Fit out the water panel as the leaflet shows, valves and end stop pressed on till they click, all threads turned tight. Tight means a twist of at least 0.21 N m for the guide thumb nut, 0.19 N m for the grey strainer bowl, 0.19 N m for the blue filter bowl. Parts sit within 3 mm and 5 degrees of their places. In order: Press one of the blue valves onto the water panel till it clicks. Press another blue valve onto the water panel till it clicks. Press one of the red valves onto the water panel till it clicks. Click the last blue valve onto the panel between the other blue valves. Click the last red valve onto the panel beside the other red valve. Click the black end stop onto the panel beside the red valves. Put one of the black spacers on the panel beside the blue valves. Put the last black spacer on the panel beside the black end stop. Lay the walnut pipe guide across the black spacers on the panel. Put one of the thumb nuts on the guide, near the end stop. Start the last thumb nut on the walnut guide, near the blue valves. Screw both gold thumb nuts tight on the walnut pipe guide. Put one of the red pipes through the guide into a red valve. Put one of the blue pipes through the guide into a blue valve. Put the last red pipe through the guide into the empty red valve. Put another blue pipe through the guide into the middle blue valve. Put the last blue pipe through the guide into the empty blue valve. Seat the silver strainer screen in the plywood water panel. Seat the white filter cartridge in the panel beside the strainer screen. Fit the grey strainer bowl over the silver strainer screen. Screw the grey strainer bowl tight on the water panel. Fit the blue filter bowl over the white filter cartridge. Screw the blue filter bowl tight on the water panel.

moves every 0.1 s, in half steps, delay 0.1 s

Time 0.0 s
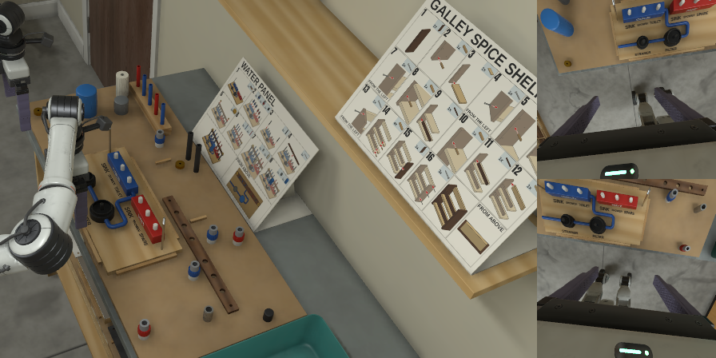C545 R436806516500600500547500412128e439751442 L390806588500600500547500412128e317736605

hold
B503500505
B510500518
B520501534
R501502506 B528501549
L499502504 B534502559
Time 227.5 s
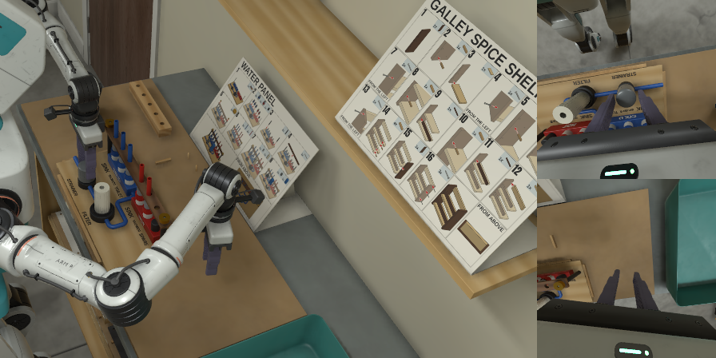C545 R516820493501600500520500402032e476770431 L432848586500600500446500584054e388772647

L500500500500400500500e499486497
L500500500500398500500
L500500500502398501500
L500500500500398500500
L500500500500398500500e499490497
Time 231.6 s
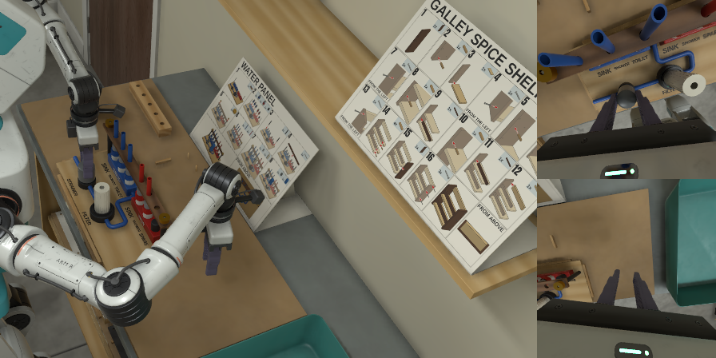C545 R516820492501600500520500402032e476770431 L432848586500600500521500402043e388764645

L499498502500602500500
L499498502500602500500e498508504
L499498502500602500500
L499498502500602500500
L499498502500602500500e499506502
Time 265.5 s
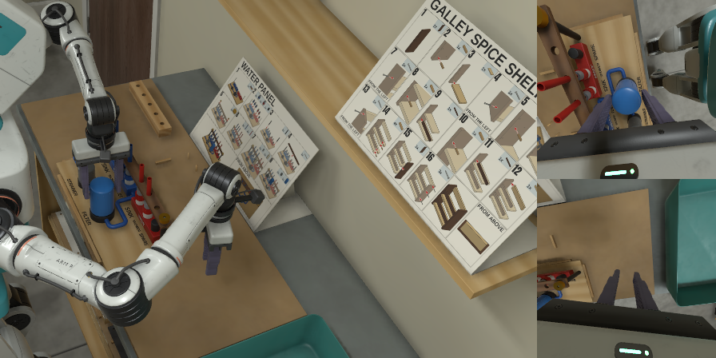C545 R516820493501600500520500402032e476770431 L446841559500600500413501451070e411761625

L500500500499398502500e495476493
L500500500498398499500
L500498500500398500500
L500500500500398500500e494476490
L500500500500398500500
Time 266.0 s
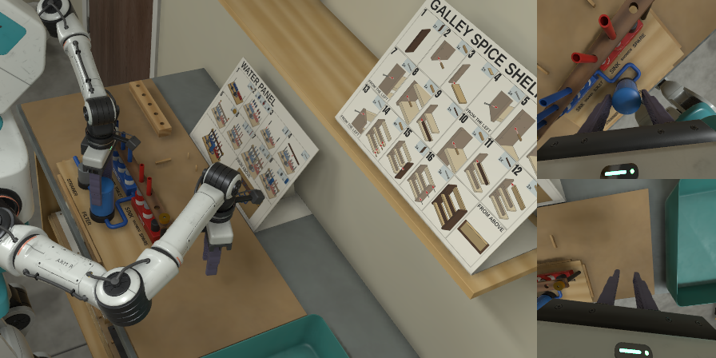C545 R516820492501600500520500402032e476770431 L446841559500600500503500400070e410753622

L500500500500400500500
L500500500498400499500e491472486
L500500500498398499500
L498500499500398500500
L500500500500398500500e493470480
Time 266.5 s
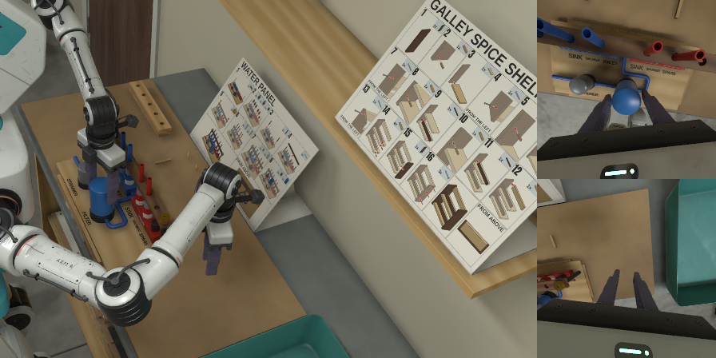C545 R516820492501600500520500402032e476770431 L446841559500600500585500447070e408746618

L502498501500406500500
L500498500500442500500
hold
hold
hold
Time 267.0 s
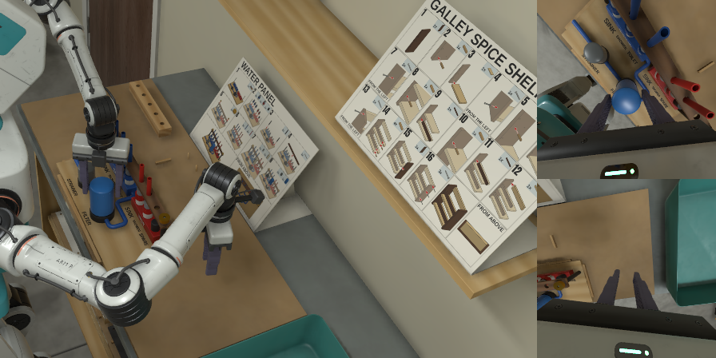C545 R516820492501600500520500402032e476770431 L446840559500600500600500499070e407742615

L500500500500500500460
L500500500500500500460
L500500500500500500460
hold
L500500500500500500460
L500500500500500500490
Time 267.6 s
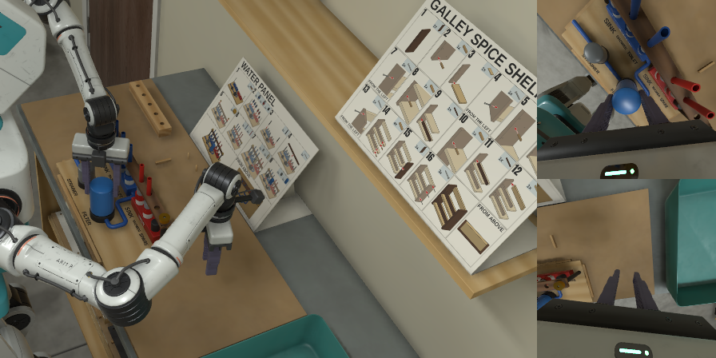C545 R516820492501600500520500402032e476770431 L446840559500600500600500499059e407742615

L500500500500524500490
L500500500500566500490e504518514
L500500500500592500500
L500500500500600500500e507528520
L500500500500602500500
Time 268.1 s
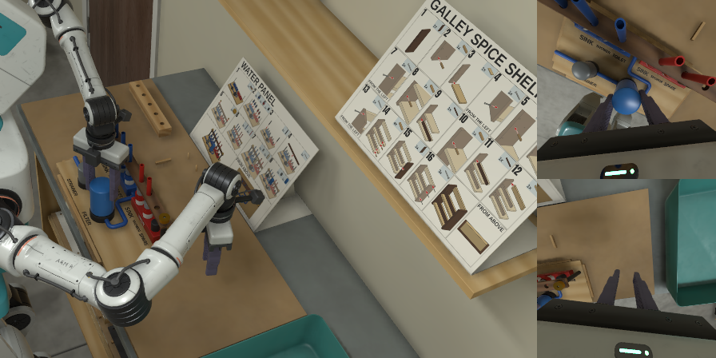C545 R516820492501600500520500402032e476770431 L446841559500600500586500449059e408746618

L500500500500602500500e506526514
L500500500500602500500
L500500500500602500500
L500500500500602500500e506522510
L500500500500600500500
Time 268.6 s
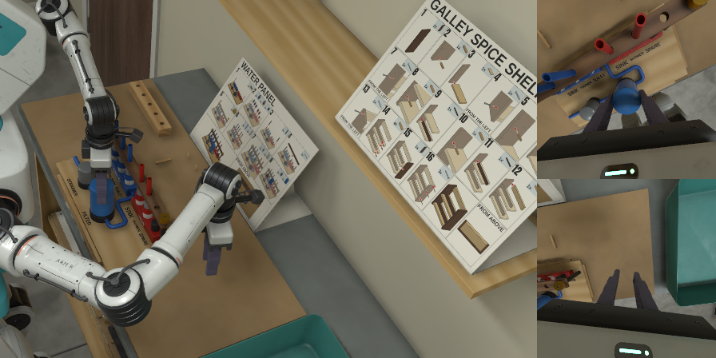C545 R516820492501600500520500402032e476770431 L446841559500600500505500400059e410754623

L500500500500600500500
L500500500500602500500e505522507
L499500502500602500500
L499500502502602501500
L499500502502602501500e505518503
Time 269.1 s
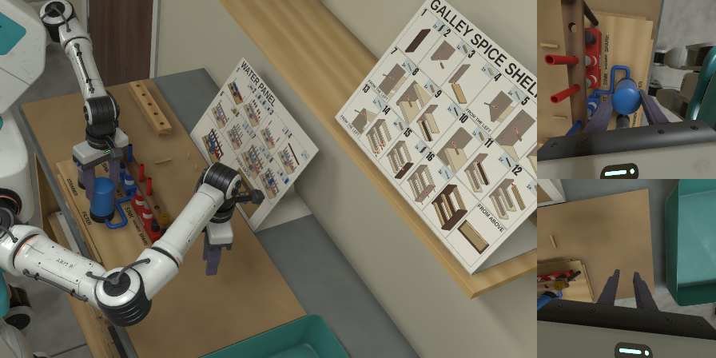C545 R516820492501600500520500402032e476770431 L446841559500600500415500448059e411762625

L500500500500602500500
L499500502502602501500
L499498502500602500500e502510501
L499498502500600500500
L500498500501600498500
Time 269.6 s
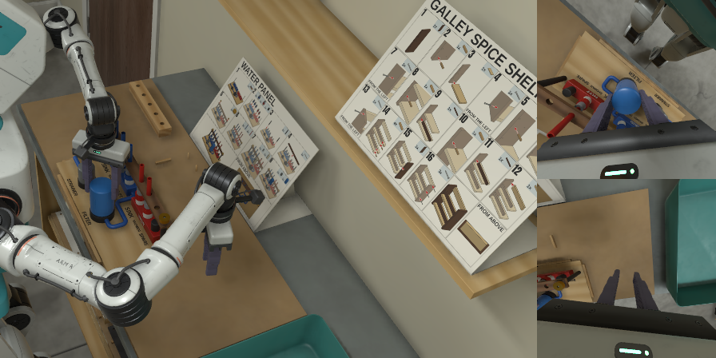C545 R516820492500600500520500402032e476770431 L446841559500600500406500533059e412765626

L500498500501602498500
L502498501501602498500e502510501
L502498501501602498500
L502498501501602498500
L502498501501602498500
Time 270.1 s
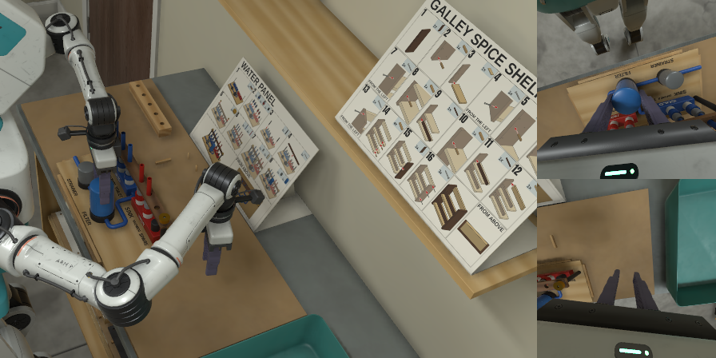C545 R516820492501600500520500402032e476770431 L446841559500600500475500597059e413770627

L500498500501602498500e502508501
L500498500500602500500
L500498500500602500500
L500498500500578500512e499504502
L500498500500536500500
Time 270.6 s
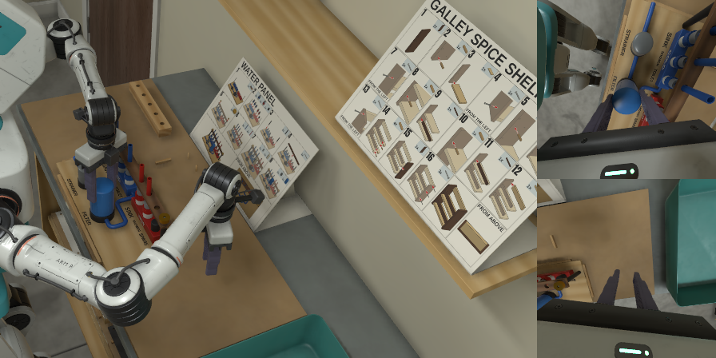C545 R516820492501600500520500402032e476770431 L446841559500600500565500576059e414774627

hold
hold
L500498500500500500500
L500500500
L500500500500476500500
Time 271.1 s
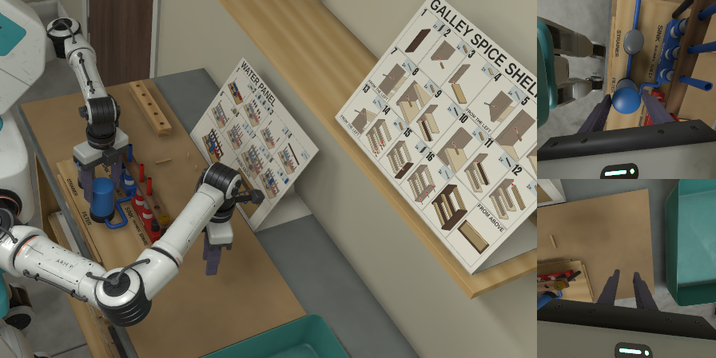C545 R516820492501600500520500402032e476770431 L446840559500600500571500570071e414774627

L500502500500434500500
L500500500500408500500
L500500500500400500500e497484501
L500500500500398500500
L500500500500398500500
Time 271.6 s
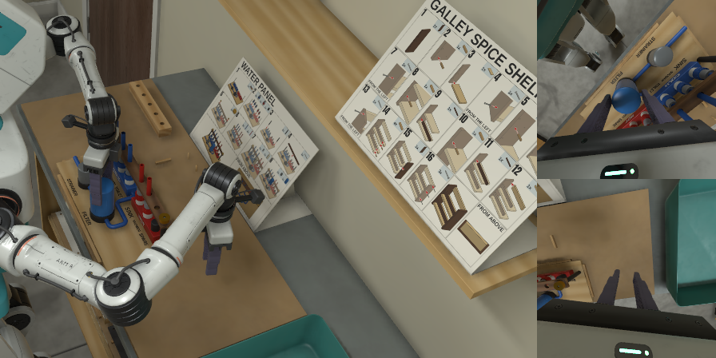C545 R516820493501600500520500402032e476770431 L446841560500600500507500600071e413772627

L500500500500398500500e496484498
L499500502500398500500
L500500500500398500500
L500500500500398500500e497482496
L500500500500398500500
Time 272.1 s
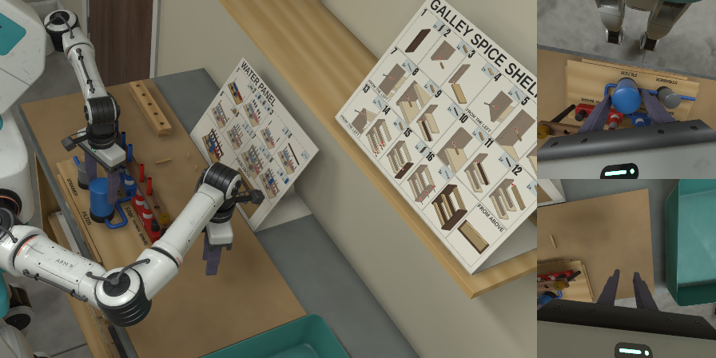C545 R516820492501600500520500402032e476770431 L446841560500600500421500561071e412768627

L498500499500400500500
L500500500500400500500e497478494
L500500500500398500500
L500500500500398500500
L500500500500398500500
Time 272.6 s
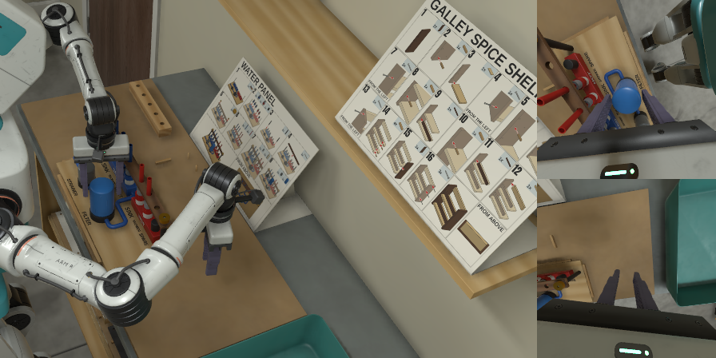C545 R516820492501600500520500402032e476770431 L446841560500600500405500468071e411762626

L500498500500398500500e497478494
L500500500500398500500
L498500499499400502500e495476493
L500500500499400502500
L500500500500398500500
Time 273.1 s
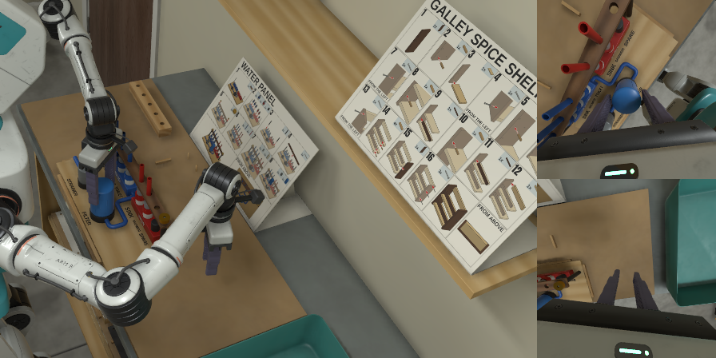C545 R516820492501600500520500402032e476770431 L446841560500600500474500404071e411757624

L500500500500398500500e492474489
L500498500500398500500
L500498500500398500500
L500500500500398500500e493474487
L500500500500400500500
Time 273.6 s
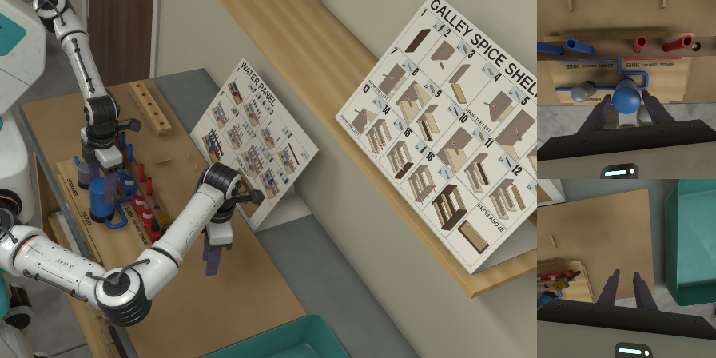C545 R516820492501600500520500402032e476770431 L446841560500600500566500425071e409750621

L500500500501400498500
L500500500498398499500e490468481
L500500500498422499500
L500500500500464500500
hold
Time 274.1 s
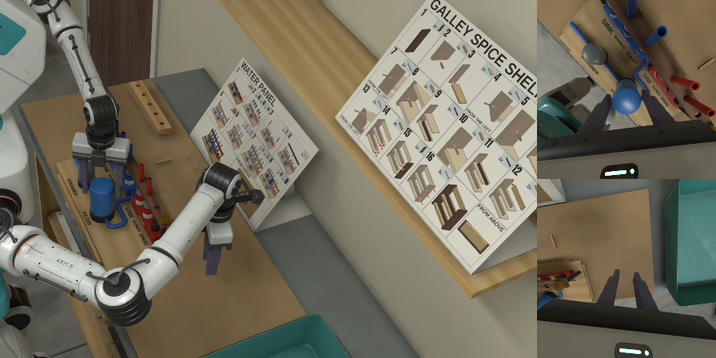C545 R516820492501600500520500402032e476770431 L446841560500600500600500499071e407742616

hold
hold
L500500500500500500460
L500500500500500500460
L500500500500500500460
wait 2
L500500500500500500490
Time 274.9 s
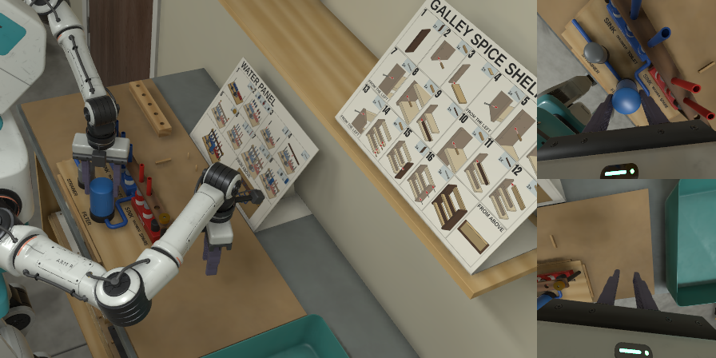C545 R516820492501600500520500402032e476770431 L446841560500600500600500500059e407742616

L500500500500524500490
L500500500500566500490
L500500500500592500500
L500500500500600500500e507526517
L500500500500602500500
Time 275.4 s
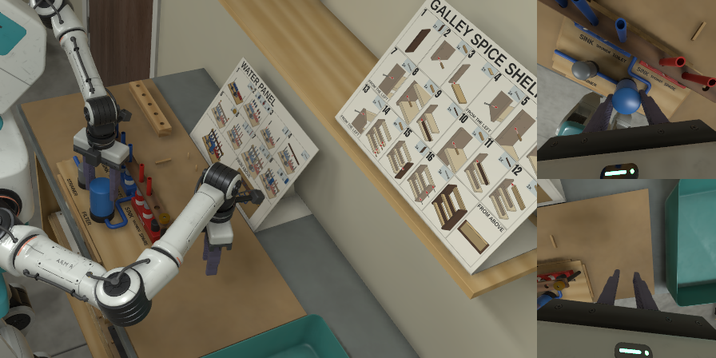C545 R516820492501600500520500402032e476770431 L446841560500600500586500450059e408747619

L500500500500602500500
L500500500500602500500e505522512
L500500500500602500500
L500498500500602500500
L500498500500602500500
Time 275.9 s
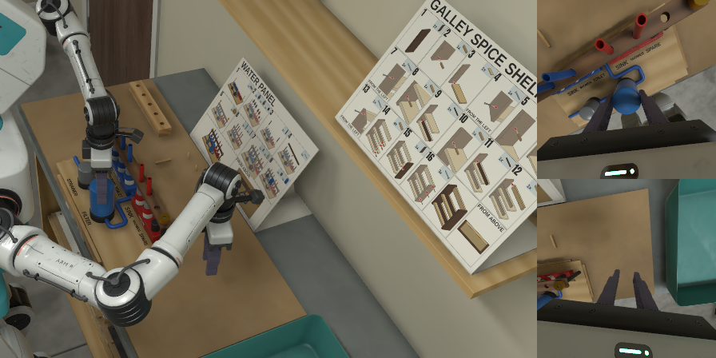C545 R516820492501600500520500402032e476770431 L446841559500600500506500400059e410754622

L500498500500600500500e502518508
L499498502500600500500
L499498502500602500500
L499498502500602500500e503518506
L499498502500602500500
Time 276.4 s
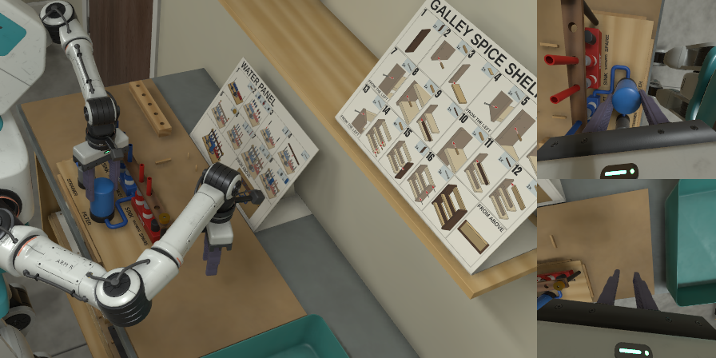C545 R516820492500600500520500402032e476770431 L446841559500600500420500440059e411761625

L499498502500602500500
L499498502500602500500e503514504
L499498502500602500500
L499498502500602500500
L501498503500602500500e502512501
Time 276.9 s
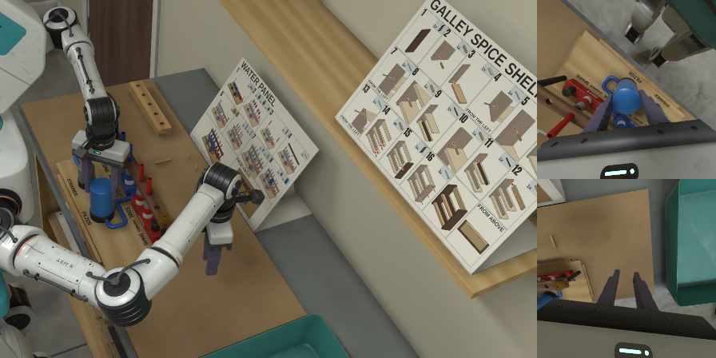C545 R516820492501600500520500402032e476770431 L446841559500600500406500533059e412766626

L501498503500602500500
L502498501500600500500
L502498501500600500500
L502498501500602500500e502510501
L502496501500602500500
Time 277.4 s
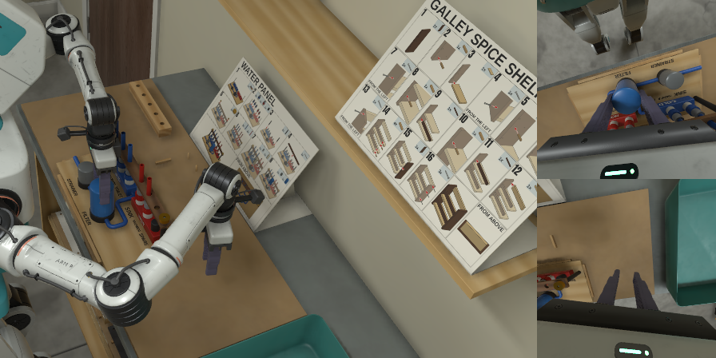C545 R516820492501600500520500402032e476770431 L446841559500600500484500599059e413771627

L502496501500602500500
L502496501500602500500e502508501
L502496501500602500500
L502496501500578500511
L500496500500536500500
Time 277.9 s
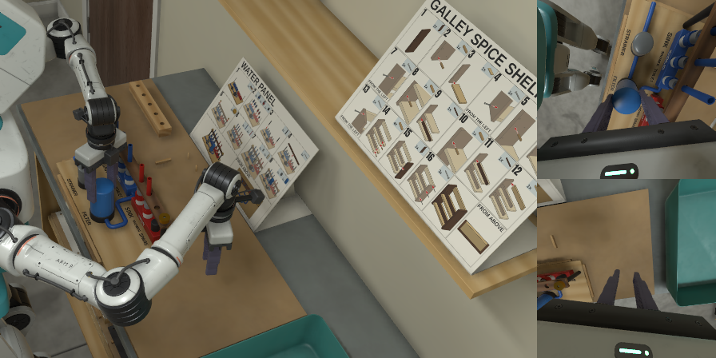C545 R516820492501600500520500402032e476770431 L446841559500600500564500577059e413774627

hold
hold
L500500500500500500500
hold
L500502500500476500500
L498500499500434500500e498488499
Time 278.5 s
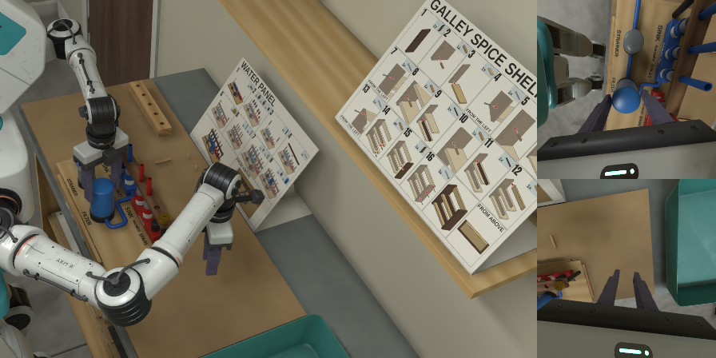C545 R516820492501600500520500402032e476770431 L446841560500600500571500570070e414775627

L498500499500408500500
L500500500500400500500
L500500500500398500500e498488499
L500500500500398500500
L500500500500398500500e496482498
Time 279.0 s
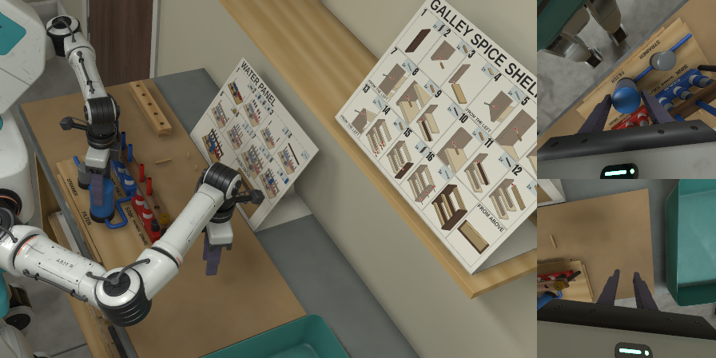C545 R516820492501600500520500402032e476770431 L446841560500600500497500600070e413772627

L500500500500398500500
L500500500500398500500
L500500500500398500500e497482496
L500500500500400500500
L500498500500400500500
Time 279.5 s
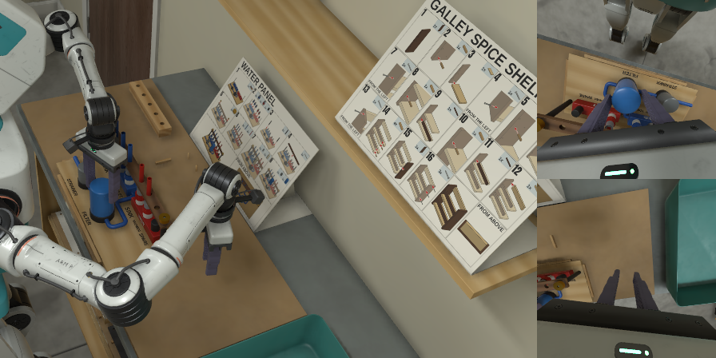C545 R516820492501600500520500402032e476770431 L446841560500600500410500544070e412766626

L500500500500398500500e497480496
L500500500500398500500
L498500499500398500500
L500500500500398500500e496480495
L500500500500400500500
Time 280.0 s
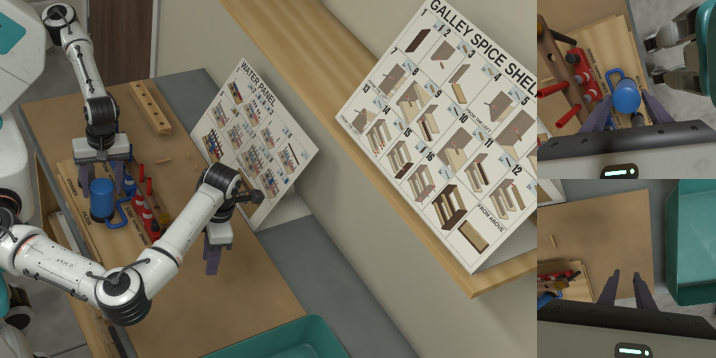C545 R516820492501600500520500402032e476770431 L446841560500600500414500450070e411761625

L500500500500400500500e495478493
L500500500498422499500
L500498500500462500500
hold
hold
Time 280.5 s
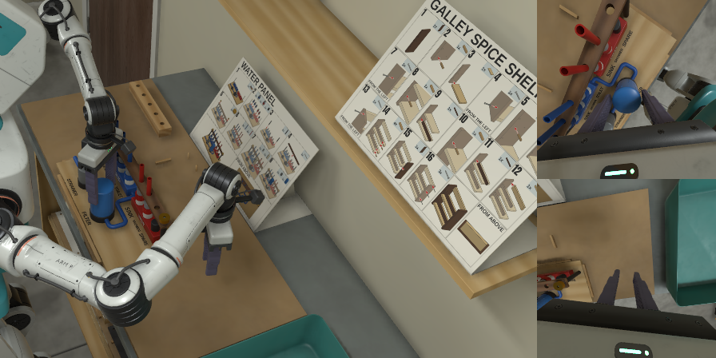C545 R516820492501600500520500402032e476770431 L446841560500600500462500408070e411758624

L500500500498502499460
L500500500498500499460
L500500500500500500460
hold
hold
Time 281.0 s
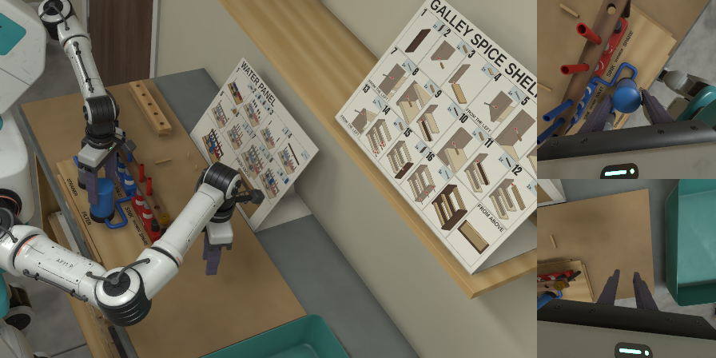C545 R516820493501600500520500402032e476770431 L446841560500600500462500408070e410758624

L500500500500500500460
L500500500500500500490
L500500500500500500490
L500500500500522500490
L500500500500564500500
L500500500500592500500e504516505
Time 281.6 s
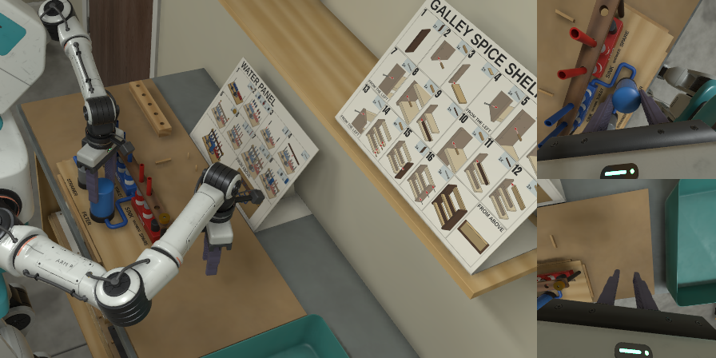C545 R516820492501600500520500402032e476770431 L446841559500600500442500419059e411760625

L500500500500598500500
L500500500500598500500
L500500500500600500500e504516502
L500500500500600500500
L500500500500598500500
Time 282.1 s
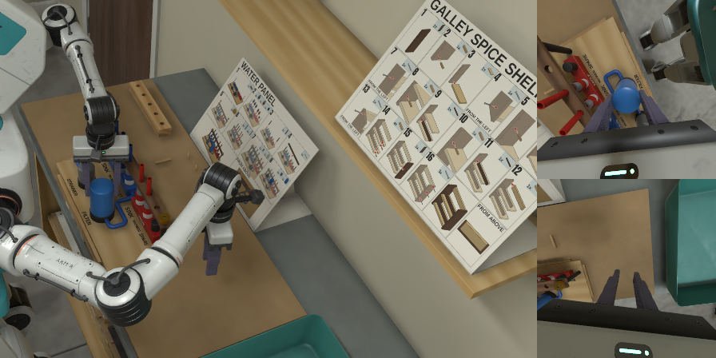C545 R516820492501600500520500402032e476770431 L446841559500600500400500491058e412764626

L500500500500598500500
L500500500500600500500e504514502
L500500500500600500500
L500500500500600500500
L500500500500598500500e502510501
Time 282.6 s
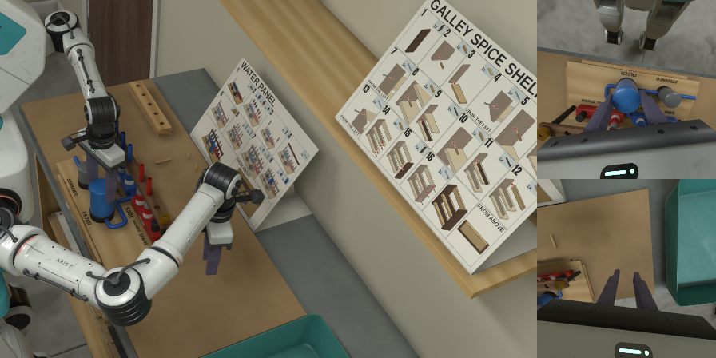C545 R516820493501600500520500402032e476770431 L446841559500600500443500582058e413770627

L500500500501598498500
L500500500501578498500
L500498500500538500500
hold
hold
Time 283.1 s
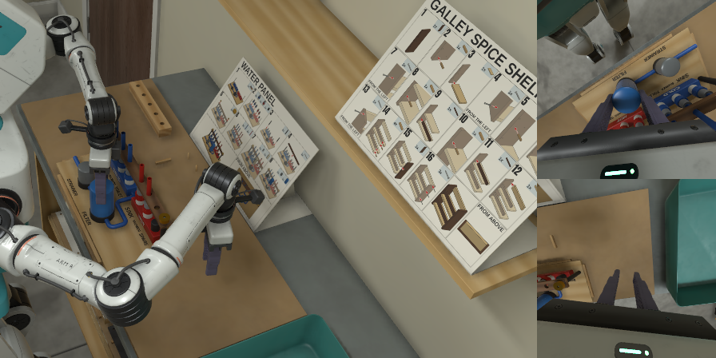C545 R516820492501600500520500402032e476770431 L446841559500600500492500600059e413772627

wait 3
L499498502
hold
hold
L499498502501514498500
L499498502501522498500
L500498500500520500500
hold
hold
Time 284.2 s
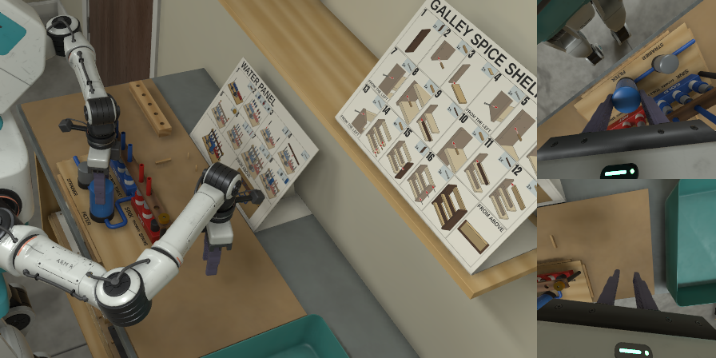C545 R516820492501600500520500402032e476770431 L446841559500600500499500600059e413772627

L499498502500508500511
hold
hold
hold
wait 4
L500496500
